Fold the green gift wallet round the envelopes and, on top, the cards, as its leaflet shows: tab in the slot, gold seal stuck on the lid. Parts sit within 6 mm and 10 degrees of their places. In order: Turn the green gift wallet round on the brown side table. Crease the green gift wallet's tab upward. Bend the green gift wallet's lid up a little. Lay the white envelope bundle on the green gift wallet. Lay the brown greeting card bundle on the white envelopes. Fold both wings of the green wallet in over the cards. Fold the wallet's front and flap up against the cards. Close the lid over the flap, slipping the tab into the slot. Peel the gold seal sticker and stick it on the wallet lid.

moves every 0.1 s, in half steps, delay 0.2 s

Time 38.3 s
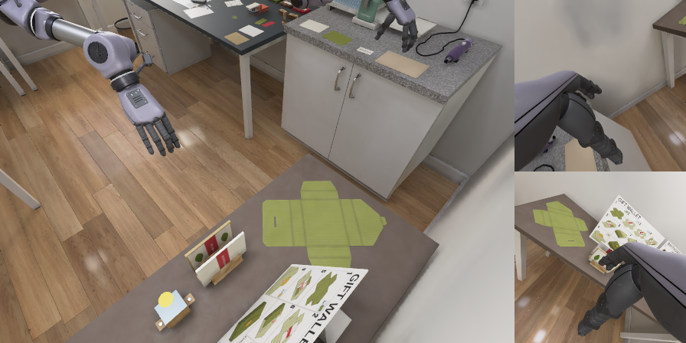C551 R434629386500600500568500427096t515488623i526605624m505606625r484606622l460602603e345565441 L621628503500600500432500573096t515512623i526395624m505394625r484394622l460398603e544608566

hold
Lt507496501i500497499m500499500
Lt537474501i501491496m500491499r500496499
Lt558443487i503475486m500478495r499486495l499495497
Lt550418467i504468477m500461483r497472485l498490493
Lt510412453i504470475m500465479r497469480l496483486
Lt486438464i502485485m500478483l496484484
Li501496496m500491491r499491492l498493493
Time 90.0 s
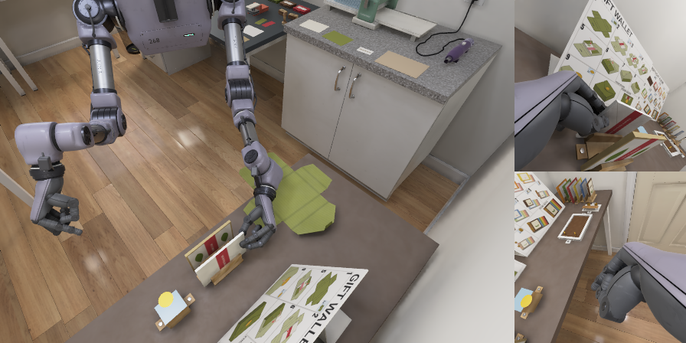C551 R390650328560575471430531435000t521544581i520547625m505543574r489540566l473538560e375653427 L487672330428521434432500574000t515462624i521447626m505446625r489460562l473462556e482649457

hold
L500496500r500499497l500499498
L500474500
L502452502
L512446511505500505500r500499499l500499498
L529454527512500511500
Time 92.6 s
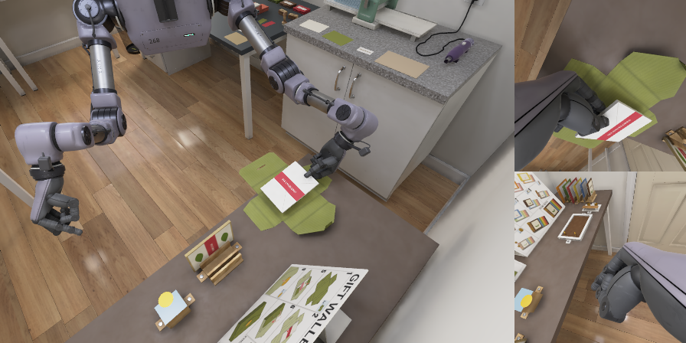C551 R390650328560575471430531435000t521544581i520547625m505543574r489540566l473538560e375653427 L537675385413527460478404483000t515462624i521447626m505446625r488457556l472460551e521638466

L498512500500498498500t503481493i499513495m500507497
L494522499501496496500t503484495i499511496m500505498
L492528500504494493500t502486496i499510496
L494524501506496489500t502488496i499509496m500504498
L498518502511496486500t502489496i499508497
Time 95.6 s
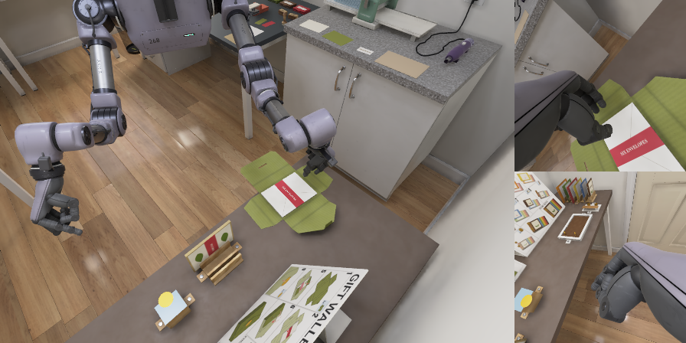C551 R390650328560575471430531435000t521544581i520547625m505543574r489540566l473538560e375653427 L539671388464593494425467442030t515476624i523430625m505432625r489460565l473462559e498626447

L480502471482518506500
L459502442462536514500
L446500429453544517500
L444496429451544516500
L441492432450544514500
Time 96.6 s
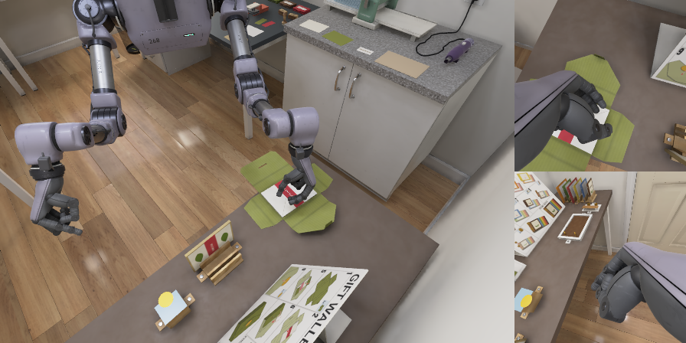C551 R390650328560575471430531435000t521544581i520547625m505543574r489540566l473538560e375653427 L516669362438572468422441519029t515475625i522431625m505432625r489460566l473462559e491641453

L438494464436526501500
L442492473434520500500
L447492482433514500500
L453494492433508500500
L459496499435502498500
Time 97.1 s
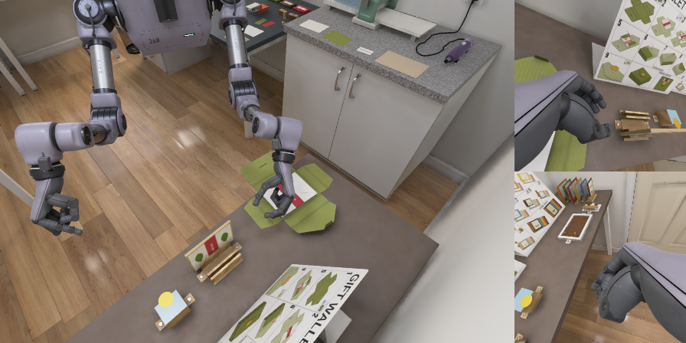C551 R390650328560575471430531435000t521544581i520547625m505543574r489540566l473538560e375653427 L499666351428548450432465565029t515475625i522431625m505432625r489460566l473462559e484655463

L463498500441498498500
L469512493463496500500
L471528482482496500500
L469538473
L468538470
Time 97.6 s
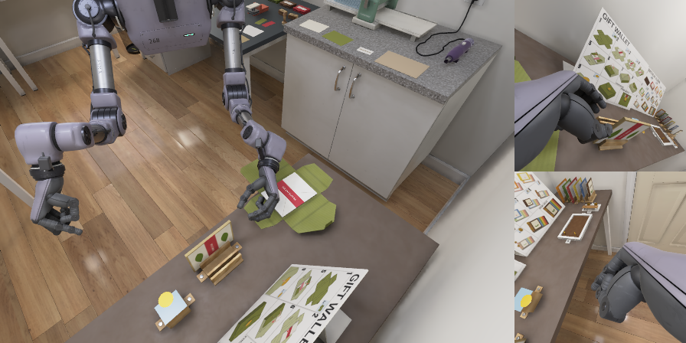C551 R390650328560575471430531435000t521544581i520547625m505543574r489540566l473538560e375653427 L490666349428522434433499574029t515475625i522431625m505432625r489460566l473462559e477665474

L478526481
hold
L500502500
hold
L498500498
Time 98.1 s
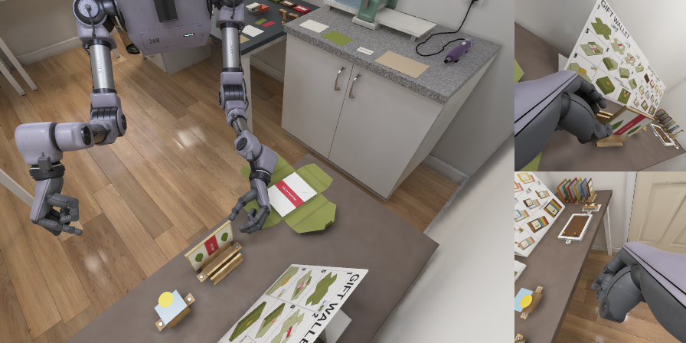C551 R390650328560575471430531435000t521544581i520547625m505543574r489540566l473538560e375653427 L484672344428521434432500573029t515475625i522431625m505432625r489460566l473462559e474663471

L486500487
L474500478
L471500473
L476500476
L486500487
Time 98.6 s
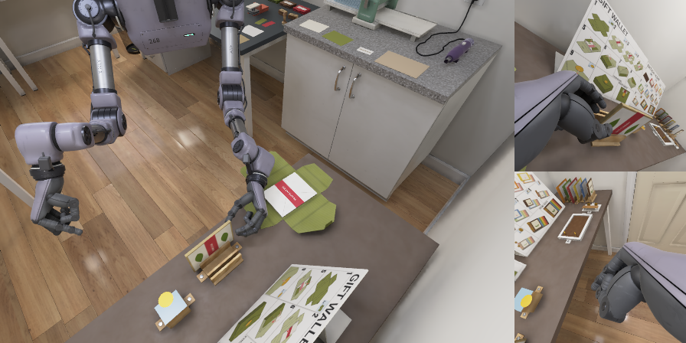C551 R390650328560575471430531435000t521544581i520547625m505543574r489540566l473538560e375653427 L480672341428521434432500573029t515475625i522431625m505432625r489460566l473462559e472661468

hold
hold
Lt500497500i500501500m500502500
Lt500494500i500505500m500505500
Lm500505500
Lt500495500i500505500m500505500
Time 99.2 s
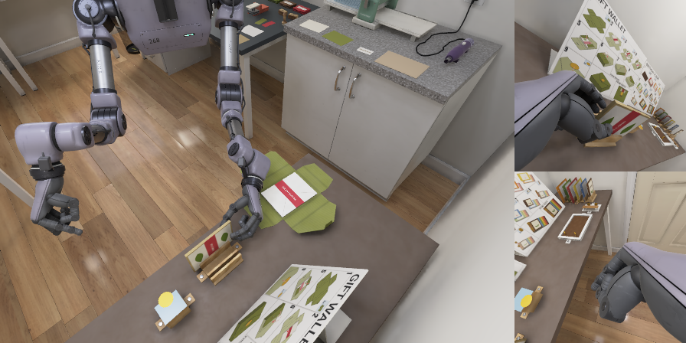C551 R390650328560575471430531435000t521544581i520547625m505543574r489540566l473538560e375653427 L478672339428521434432500573028t515474625i522432625m505432625r489460566l473462559e471660467

Lt500495500i500505500m500505500
Lt500495500i500505500m500505500
Lt500495500i500505500m500505500
Lt500495500i500505500m500506500
Lt500495500i500505500m500506500
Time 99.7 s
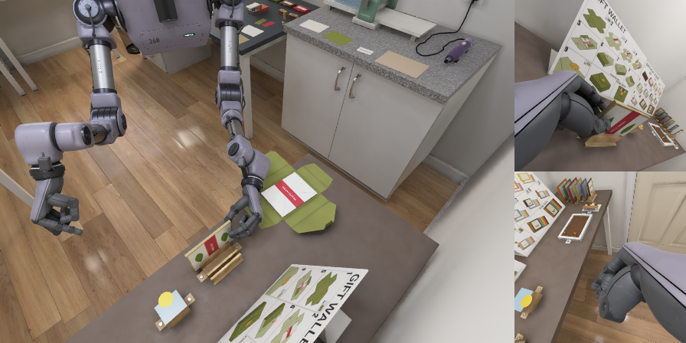C551 R390650328560575471430531435000t521544581i520547625m505543574r489540566l473538560e375653427 L478672339428521434432500573010t515465625i522440625m505441626r489460566l473462559e471660467

Lt500498500i500505500m500501500
Lt500497499i500503500m500502499
Lt501488496i500504498m500506497r500500499l500500499
Lt502480492i499508496m500510495r500500497l500500497
Lt503475489i499511495m500512494
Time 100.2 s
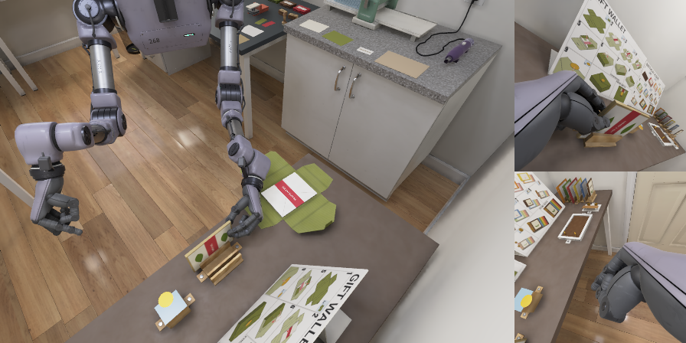C551 R390650328560575471430531435000t521544581i520547625m505543574r489540566l473538560e375653427 L478672339428521434432500573005t515464625i521444626m505444626r489460566l473462559e471660467

Lr500500497
Lt503477490r500500497l500500498
Lm500512494l500500498
Lr500500497l500500498
Ll500499498
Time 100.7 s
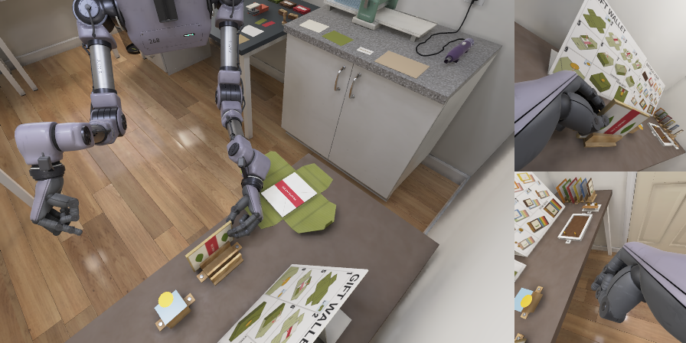C551 R390650328560575471430531435000t521544581i520547625m505543574r489540566l473538560e375653427 L478672339428521434432500573001t515461624i521444625m505445626r489460561l473462556e471660467

L500496500r500499497l500499498
L500476500
L502454502500500502500r500499498l500499498
L514446513505500505500
L529454527512500511500i499512495r500499499
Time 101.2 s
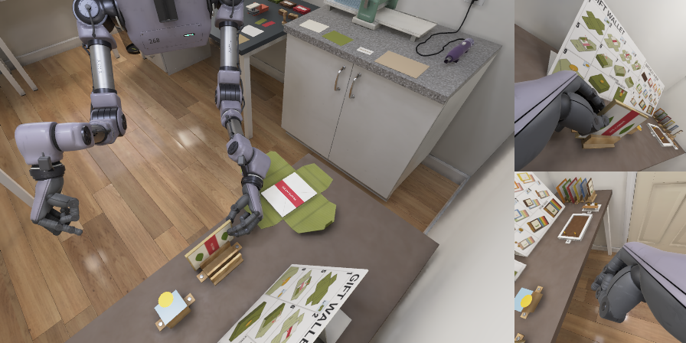C551 R390650328560575471430531435000t521544581i520547625m505543574r489540566l473538560e375653427 L478669339428521434432500573001t515461624i521444625m505445626r488459558l473461553e471660467

L556468551522500521500
L579480570531500529500
L589490579536500532500
L591492579539500535500
L585502572544500534500
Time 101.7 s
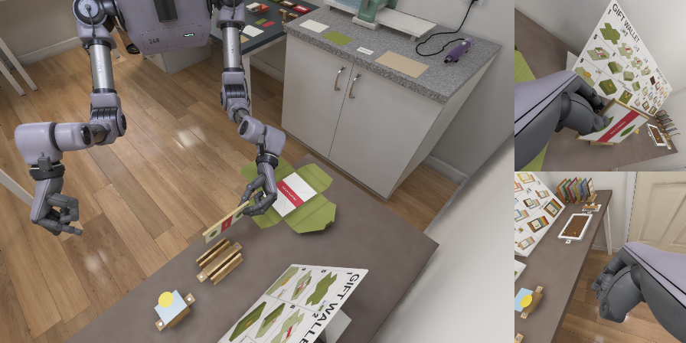C551 R390650328560575471430531435000t521544581i520547625m505543574r489540566l473538560e375653427 L491660351425521437434475571001t515461624i521444625m505445626r488458556l472461551e475663471

L584508567548500533500
L578514558551500531500
L573520551551498529500
L570524546555498528500
L568530545557498529500
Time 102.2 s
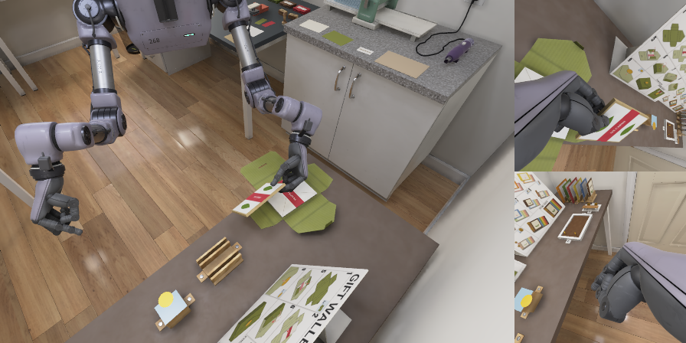C551 R390650328560575471430531435000t521544581i520547625m505543574r489540566l473538560e375653427 L513662369420522445447431549001t515461624i521444625m505445626r488458556l472461551e498663477

L568530543557498529500
L568534543559498529500
L567532541558498527500
L561528538554498524500
L541518527537498516500
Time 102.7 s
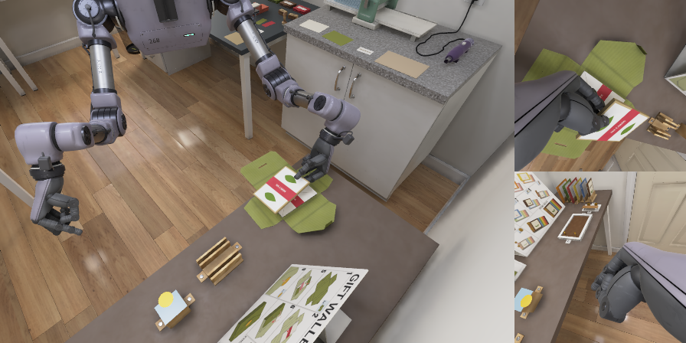C551 R390650328560575471430531435000t521544581i520547625m505543574r489540566l473538560e375653427 L531670381415527455468405504001t515461624i521444625m505445626r488458556l472461551e516650473

L514508511515500507500
L499506504
hold
Lt502480492i499511496m500511495r500499499l500499499
L498508500498502498500t502484495i499509497m500509496
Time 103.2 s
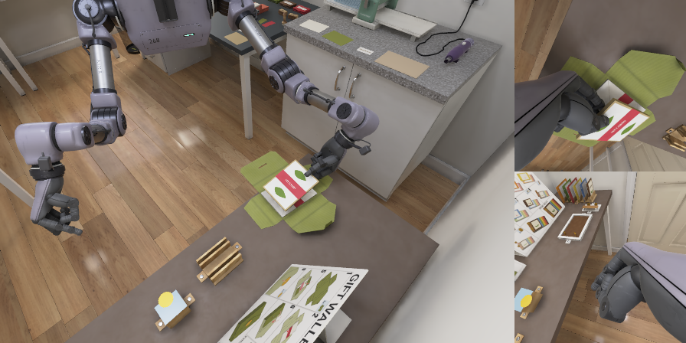C551 R390650328560575471430531435000t521544581i520547625m505543574r489540566l473538560e375653427 L537674386412527461478404484001t515461624i521444625m505445626r488458556l472461551e522638466

L494520501497504495500t501487496i499508497m500507497
L492528500496504491500t501489496i499507497m500506497
L494528501499504487500t501490497i500506498m500505498
L496520499503504486500t501490497i500505498
L498512500510502484500t501491497i500504498m500504498
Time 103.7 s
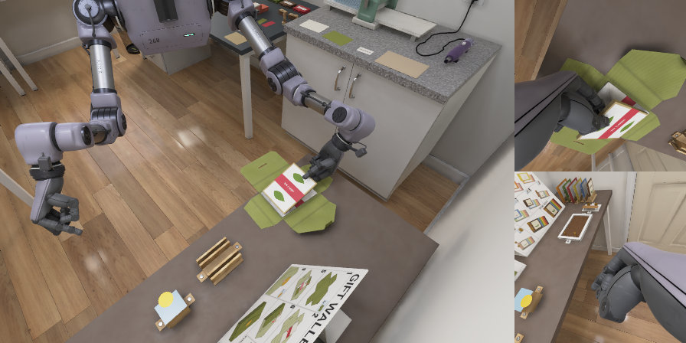C551 R390650328560575471430531435000t521544581i520547625m505543574r489540566l473538560e375653427 L536678386413530462473405486002t515462625i521445625m505445626r488457555l472460551e520640466

L498506500514500481500t501492497r500500501l500500501
L498504500517500477500r500501501
L498504500518500475500t500494498l500501501
L498504498518500473500i500505499r500501501l500501501
L498504500520500474500
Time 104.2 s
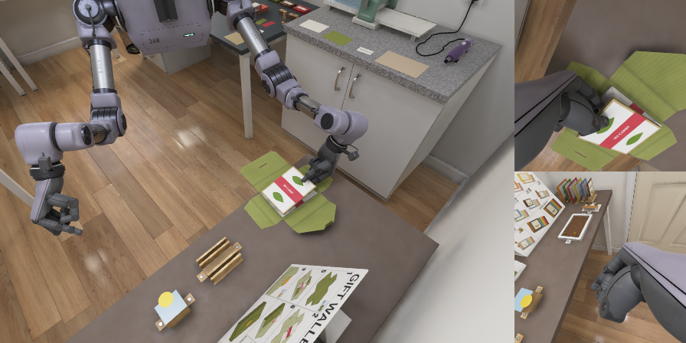C551 R390650328560575471430531435000t521544581i520547625m505543574r489540566l473538560e375653427 L536682386420551468455414475003t515462624i521443625m505444626r488457556l472460551e514640462

L498504500520500476500r500500501l500500501
L497504497520500476500t501495499r500500501
L497506497520500476500t501496499i500505498m500506497
L496504499518500475500t501498499i500502499m500503498
L496504499515500477500t500499500i500501500m500501500r500500499
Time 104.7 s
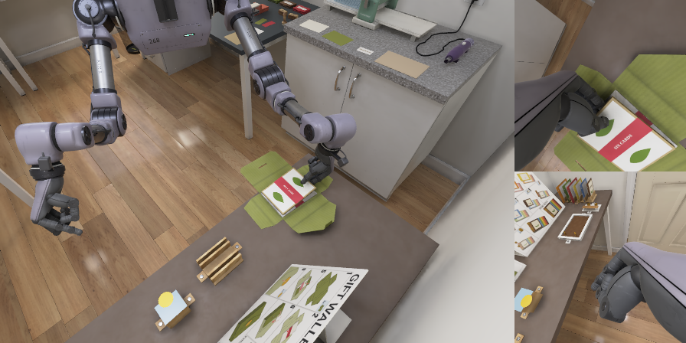C551 R390650328560575471430531435000t521544581i520547625m505543574r489540566l473538560e375653427 L536683386433571478439430463005t514462624i521442626m505442627r488458558l472460553e508638457

L498504500512500482500t501500500m500500499
L502502500508500491500i500502499m500501499
L505498505t501499500i500501499m500501499
L510490510503500497500
L508472510506500489500t501502499i500498499m500498498
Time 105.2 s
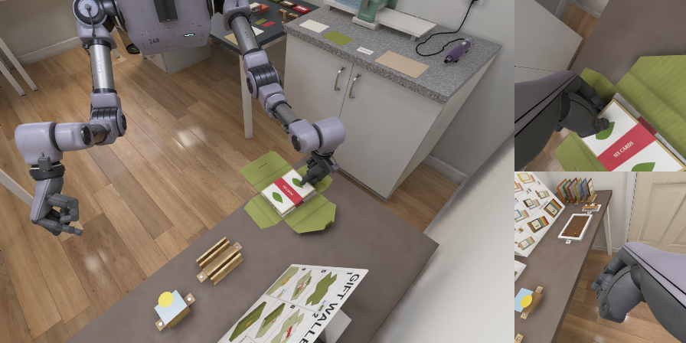C551 R390650328560575471430531435000t521544581i520547625m505543574r489540566l473538560e375653427 L537684386443581486430443457011t514465625i522440627m505439628r488458557l472460553e503634452

L505454503512500482500t501506499i501495499m500494497r500501504l500501502
L500442498518500475500t501511499i501491499m500491497r500501505l500501504
L500442498522500474500r500501505l500501504
L498460500516502481500t500505500i500497500m500497500r500501505l500501504
L500482500t500500501r500501504l500501503
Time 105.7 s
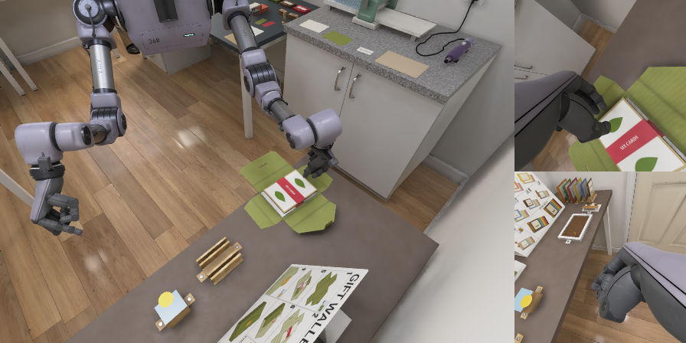C551 R390650328560575471430531435000t521544581i520547625m505543574r489540566l473538560e375653427 L539674388455589494423458452025t515473624i522433625m505432625r488459561l473461555e500631450

L500498502
Lm500501500
Lr500500501
Lt509496500i501492501m500498501
Lt535480494i503473500m500484505r500500513l500501504
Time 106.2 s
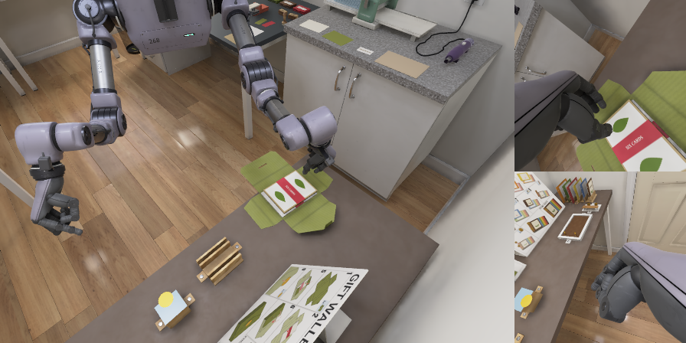C551 R390650328560575471430531435000t521544581i520547625m505543574r489540566l473538560e375653427 L539670388461592499420466450028t515475625i522431625m505431625r489460565l473462559e498627447

Lt550460480i505447489m500453501r499483542l500496524
Lt541445464i506440475m500428483r495435551l493463544
Lt506440456i505457476m500439476r492404523l485426529
Lt490459469r492413488l484422501
Lt490482486i501492492r496462484l490454486
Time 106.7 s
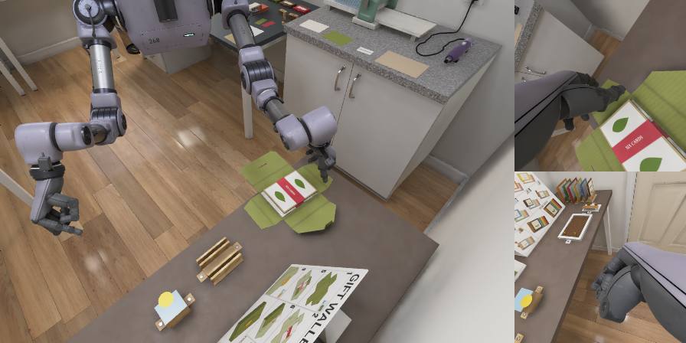C551 R390650328560575471430531435000t521544581i520547625m505543574r489540566l473538560e375653427 L539670388461592499420465450042t571428599i528372611m505371621r486423619l470446598e498627447

Lt494496498i499504504r499490492
Lt497510507i496531522m500525514r502515510l500501500
Lt491524512i493564529m500578513r506559515l507530514
Lt480538510i492583517m500599476r508592487l514568501
Lt468545499i494559504m500574456r506578455l515573472
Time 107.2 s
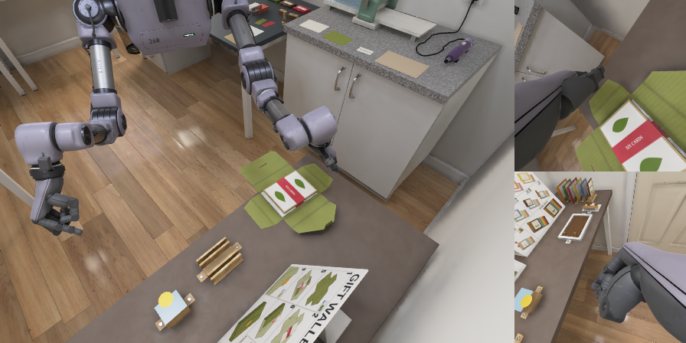C551 R390650328560575471430531435000t521544581i520547625m505543574r489540566l473538560e375653427 L539670388461592499420465450017t557404581i528377616m505366617r482370610l457385592e498627447

Lt472535494m500529461r502538450l509547457
Lt483520496l502514471
Lt492507495i500502499m500501493
Lt496502497i500503499m500500495r500500497l500500496
Lt498501497i500503499 B501501507
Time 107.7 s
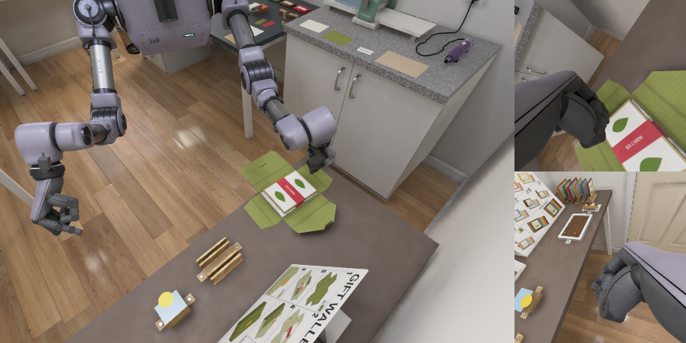C551 R390650328560575471430531435000t521544581i520547625m505543574r489540566l473538560e375653427 L539670388461592499420465450000t523454584i521448626m505457579r489460568l473463563e498627447

B503501521
B506502539
B508502554
B510503565
B510503568
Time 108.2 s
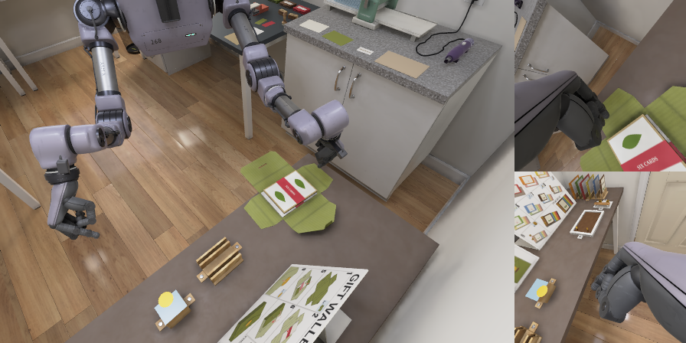C551 R406650325562575476435531430000t521544581i520547625m505543574r489540566l473538560e381653423 L549670397461592496425465444000t521455580i520452625m505457575r489460566l473463560e503627451

B509502566
B508502559
B507502546
B505501530
B502500514
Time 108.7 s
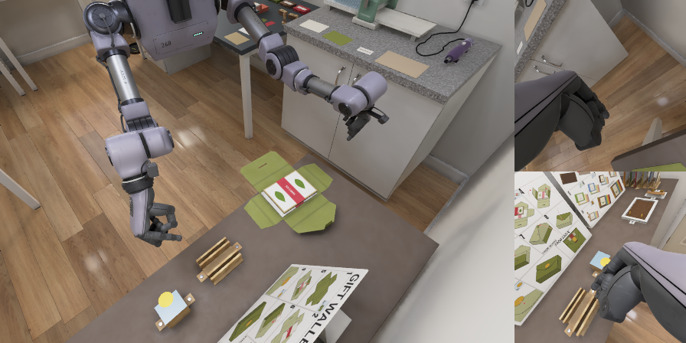C551 R454650324566575491453531417000t521544581i520547625m505543574r489540566l473538560e407653413 L577670426463592487440465428000t521455580i520452625m505457575r489460566l473463560e519627469

hold
hold
hold
hold
hold
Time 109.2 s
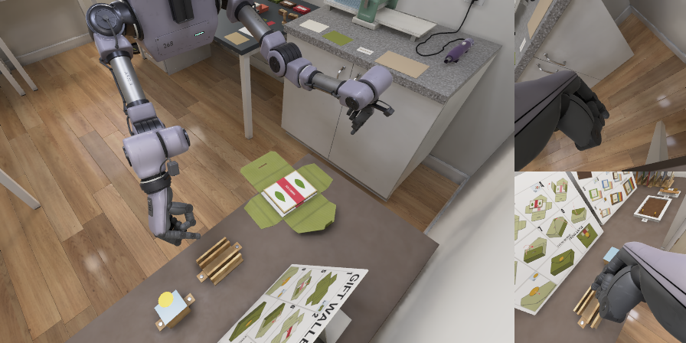C551 R461650324566575493456531415000t521544581i520547625m505543574r489540566l473538560e413653412 L580670431463592486442465426000t521455580i520452625m505457575r489460566l473463560e522627473

hold
R527526528514504509500 L473510474492506500500
R555554559531510519500 L448518446484512499500
R572568575538512523500 L435524433480514500500
R572568575538512525500 L437524433480514500500
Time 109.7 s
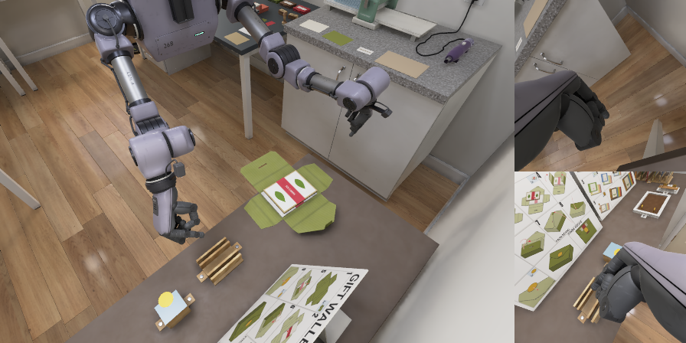C551 R464654328563578497453534418000t521544581i520547625m505543574r489540566l473538560e416653413 L577672428463591483440463429000t521455580i520452625m505457575r489460566l473463560e521628473

R568564572538510525500 L440526438482514500500
R566566572538510523500 L441526440484512501500
R563568567536512522500 L450530448486510499500
R560570562532510521500 L460538459488508499500
R540566543520506512500 L476542476492504500500
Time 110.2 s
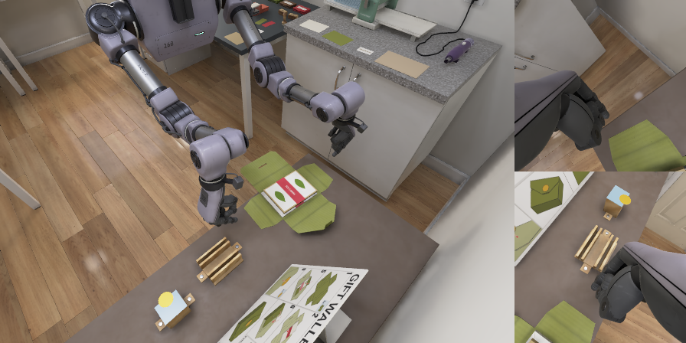C551 R482672348546586520437548439000t521544581i520547625m505543574r489540566l473538560e435646421 L560678411461588473432452444000t521455580i520452625m505457575r489460566l473463560e509636470

R522566523509502504500 L486542487
R508552510504502501500 L493534496
R503534503 L497524497
R502514498 L502510498
R500506500 Li500499500
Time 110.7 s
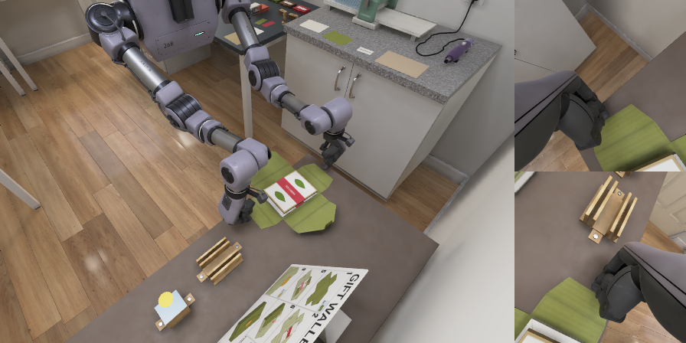C551 R490688357540587530430550449000t521544581i520546624m505543574r489540566l473538560e442641423 L555688406460587470431450448000t521455580i520454624m505457575r489460566l473463560e504639470

L500504502i500499500
Ri500504501
L498502502
R503502505 L495500497i500497501
R507502508 L491500494i500497502
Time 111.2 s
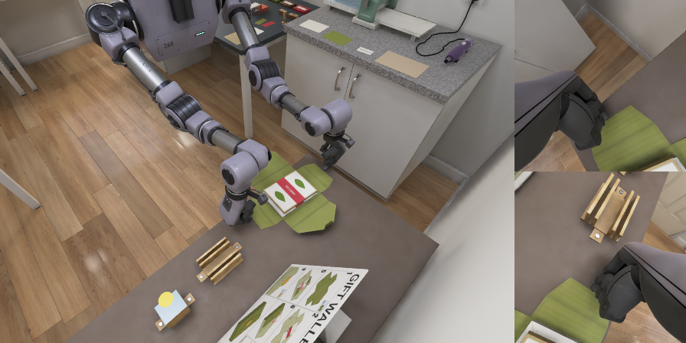C551 R490689357540587530430550449000t521544581i520544623m505543574r489540566l473538560e441641423 L556689406460587470431450448000t521455580i520456623m505457575r489460566l473463560e504639470

R510502508 L488500491
R510502508 L489502494i500496502
L489504494i500499500
Ri500504501 Li500498501
R507502506 L491504496
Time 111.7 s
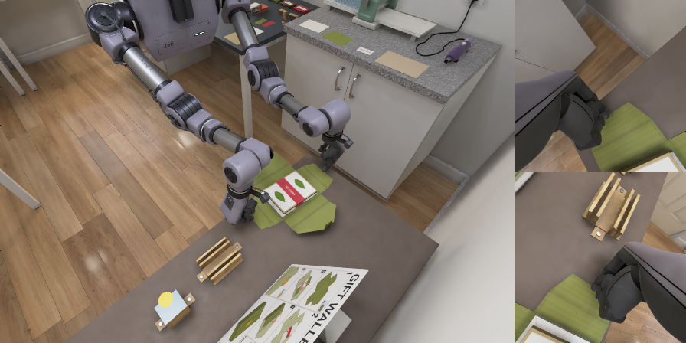C551 R491688358540587529430550449000t520543581i520546624m505543574r489540566l473538560e442641424 L554688405460587470431450448000t521455580i520453624m505457575r489460566l473463560e503639469

R507500506 L491500496
R505496505i500504501 L493498496
R505494505 L493496496
R505490505 L493492496
R505486505 L493486494
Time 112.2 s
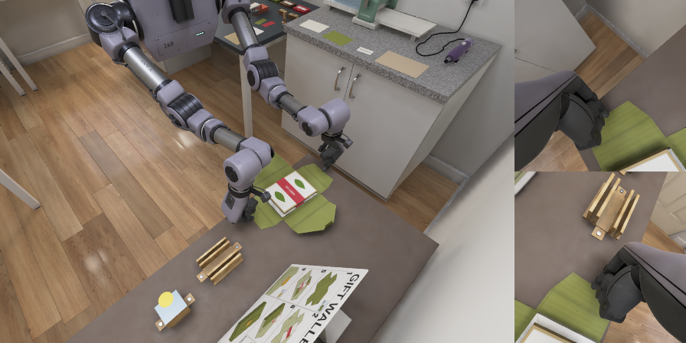C551 R492687358540587529430550449000t521544581i521550625m505543574r489540566l473538560e443641424 L554687404460587470431450448000t521455580i521449626m505457575r489460566l473463560e503639469

R509482506 L493482492i500503499
R510480508i500499500 L490480492i499507497
R514480509 L486482491i499510497
R516484512i500497499 L484484488i499512496
R517488514i500496499 L481488486i499514495
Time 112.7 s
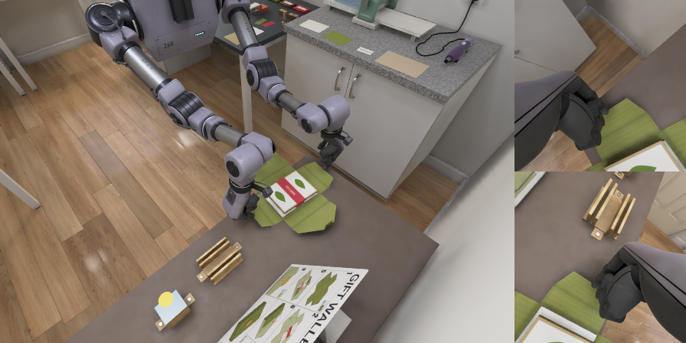C551 R493683359540587529430550449000t521544581i521554627m505543574r489540566l473538560e444639424 L552683403461587470431451448000t521455580i521444627m505457575r489460566l473463560e502638468

R519490516i499491497 L479490485i499511496
R515496514i499488496 Li500505498
R508502510i499487496 L492506498500502502500i500504498
R494508501i499491496 L508510510i500502499
R480510489502498500500 L519510518i500501499
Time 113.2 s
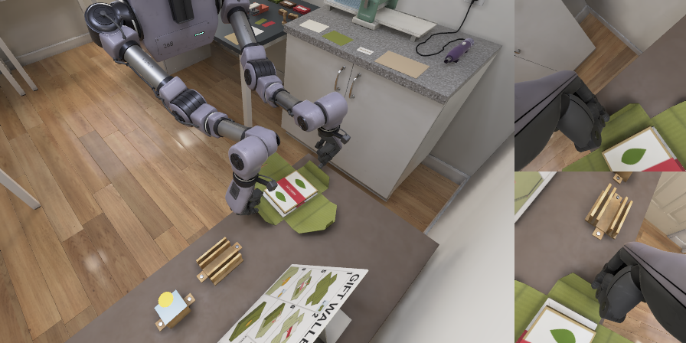C551 R496680360540587529430550449000t521544581i520545624m505543574r489540566l473538560e446638425 L550679401460587470430450448000t521457581i520459622m505457575r489460566l473463560e500637466

R473508484 L522510521i500500499
R474506480i500502501 L525508518i500499500
R483514486i500503502 L518514512i500498501
R491522494i500503502 L509522508i500498501
R495530497i500503501 L503530505
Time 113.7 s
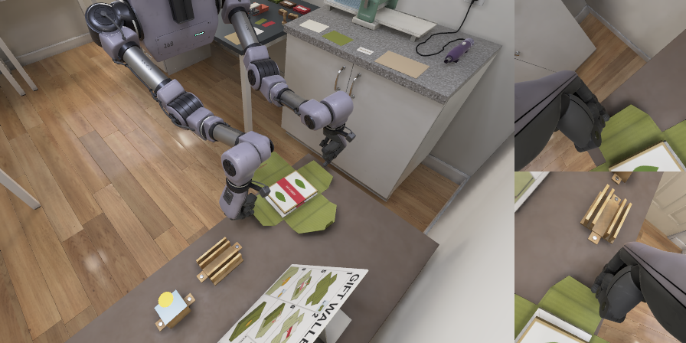C551 R490682357540587530430550448000t521544581i520543623m505543574r489540566l473538560e443640423 L555682405460586470431450449000t521457580i520457623m505457575r489460566l473463560e504638469

R497530497i500502501 L502528500i500498501
R500520498 L502518500i500498501
hold
hold
hold
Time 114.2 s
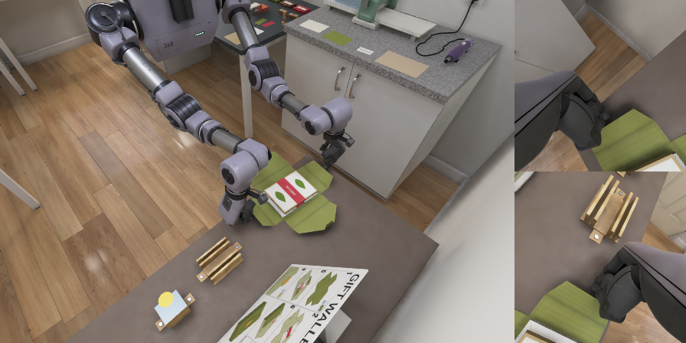C551 R490688357540587530430550449000t521544581i520546624m505543574r489540566l473538560e442641423 L555688406460586470431450448000t521456580i520454624m505457575r489460566l473463560e504639469

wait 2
R510498508 L488500489
R523498515 L478498481
R529494518 L474494478
R525490516500500498500 L477490483498500502500
R518482512503500495500 L484480488497500505500
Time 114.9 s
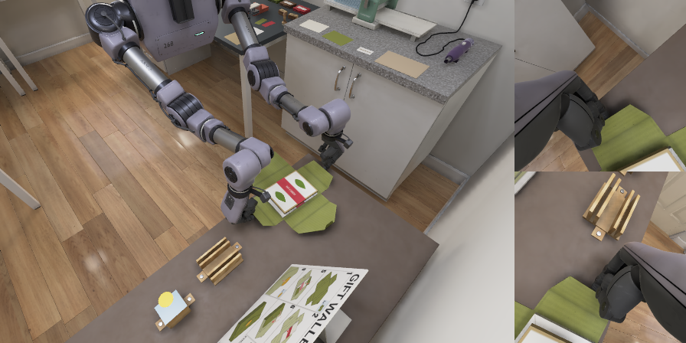C551 R492688358540587530430550448000t521544581i520546624m505543574r489540566l473538560e443640424 L553688404460586470431450448000t521456580i520453624m505457575r489460566l473463560e503639469

R510474508506500491500 L490474492494500509500
R511470506508500490500i500501500 L490470490492500510500
R514472509506496489500 L486472489492502510500
R516476512501486484500 L484478488485514505500
R517482514492472478500i500502501 L482482488476528497500
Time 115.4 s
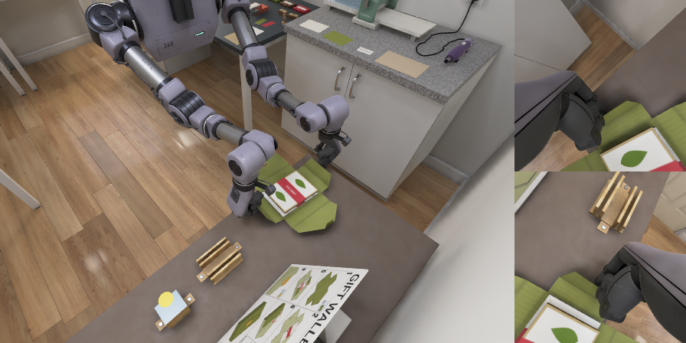C551 R497682361545583533433555450000t521544581i520547624m505543574r489540566l473538560e444639424 L549682400455583467433444451000t521456580i520452625m505457575r489460566l473463560e501637467

R517486514484458472500 L480488488469542491500
R517490514478450469500i500503501 L483490486464550486500
R520492512472446467500 L485492484461554481500
R518496512470446469500 L485496486461554479500
R518500512468446470500 L485498486464554478500
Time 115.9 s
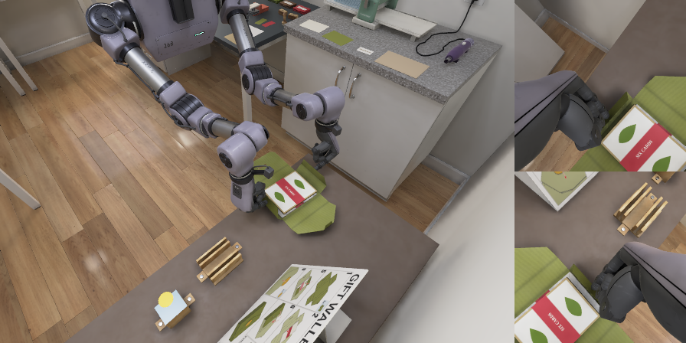C551 R502677365551577540463561430000t521544581i520548625m505543574r489540566l473538560e442646429 L544677397448577463422439485000t521456580i520452625m505457575r489460566l473463560e497646471

R516500510465446472500 L485500486464554476500
R516500510467446472500 L486502487464554476500
R516502510467446472500 L486502487462554475500i500501500
R516504510468446470500 L488504487462552477500
R516506510468446470500 L486506487462554477500
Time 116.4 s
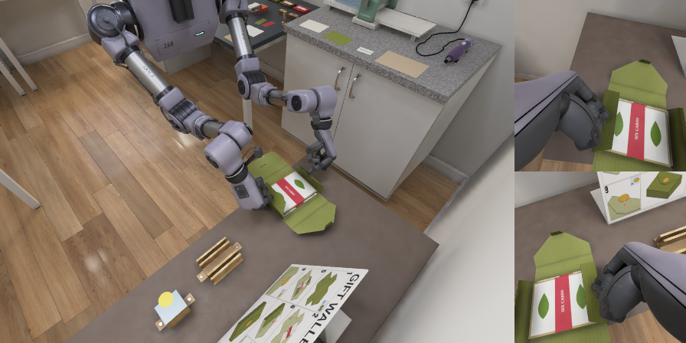C551 R506677368550576543519539410000t521544581i520547624m505543574r489540566l473538560e436656436 L540677393445576464419462544000t521456580i520453625m505457575r489460566l473463560e493655479

R517510508468446469500 L487508485462556477500
R517510508468446469500 L487510485462554477500
R517510508471450473500 L488512487465550480500
R517512508473454474500i500503501 L488512487469546481500
R515514507476458476500 L490514488471540483500i500498501
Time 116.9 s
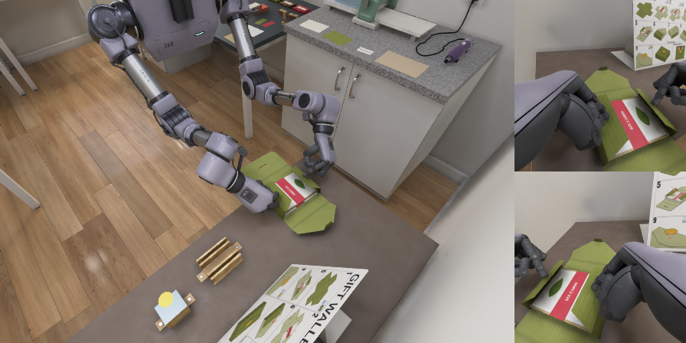C551 R511678370548576544567501426000t521544581i520546624m505543574r489540566l473538560e428661433 L536678389444575466448499585000t521456580i520454624m505457575r489460566l473463560e498660485

R513516507480464479500 L490516490474536486500
R510518508483468482500 L490518490478532487500
R509518506485474484500 L493518492482526490500
R504516501488482489500 L497516497485518493500
R498514498493488494500 L502512502491512496500
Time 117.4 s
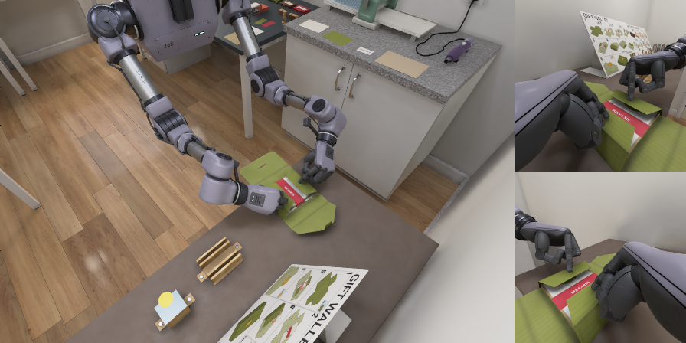C551 R515682373547575546586473457000t521544581i520548625m505543574r489540566l473538560e425658426 L533682386443576468483527595000t521456580i520453625m505457575r489460566l473463560e505656486

R489508494497494497500 L510506508
R482502488 L518502512
R477502485 L522504519
R475500482i500500499 L522502519
R481488486 L519490516i500503499
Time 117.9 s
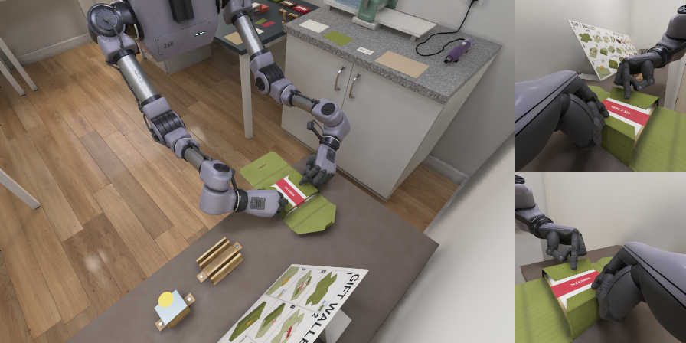C551 R514684371547575546588465468000t521544581i521549625m505543574r489540566l473538560e424656422 L535684387442575468493535593000t521456580i521451625m505457575r489460566l473463560e510654486

R488474491 L512476511
R486468491 L514468511
R479468485 L521468515
R470470477i500502501 L530470523
R463466472 L537468528
